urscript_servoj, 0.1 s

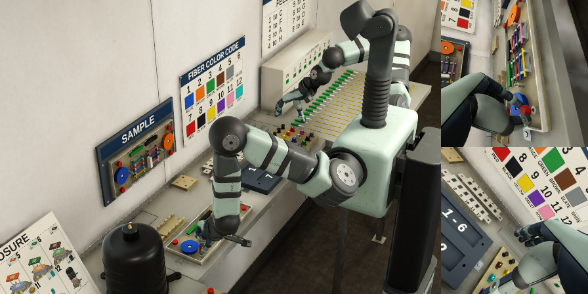R joints 160 63 30 135 58 10 -29, 428 -290 178, 0 1 -100, 100 0 0, 81, tips 13 -10 103, 18 89 104, 3 90 105, -11 90 102. L joints 132 27 -31 131 -51 20 -107, 411 302 41, 32 20 -92, -64 77 -6, 5, tips 12 -25 105, 13 -50 105, 5 -37 56, -8 -35 50. Torso joints 793. Base. Camera -363 1410 1194, 46 -72 -52, -85 -52 -2
servoj([2.7938, 1.1074, 0.5229, 2.3524, 1.0170, 0.1670, -0.5047]) # right
rq_move(0) # right
set_thumb([0.013, -0.010, 0.103]) # right
set_index([0.018, 0.089, 0.104]) # right
set_middle([0.003, 0.090, 0.105]) # right
set_ring([-0.011, 0.090, 0.102]) # right
servoj([2.3000, 0.4704, -0.5434, 2.2885, -0.8889, 0.3563, -1.8751]) # left
rq_move(238) # left
set_thumb([0.012, -0.025, 0.105]) # left
set_index([0.013, -0.050, 0.105]) # left
set_middle([0.005, -0.037, 0.056]) # left
set_ring([-0.008, -0.035, 0.050]) # left
set_torso([0.793])
set_base([0.000, 0.000, 0.0000])

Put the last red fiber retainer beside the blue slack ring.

servoj([2.3019, 0.4669, -0.5455, 2.2777, -0.8845, 0.3376, -1.8526]) # left
rq_move(255) # left
set_thumb([0.013, -0.031, 0.103]) # left
set_index([0.014, -0.044, 0.104]) # left
set_base([0.000, 0.000, 0.0001])
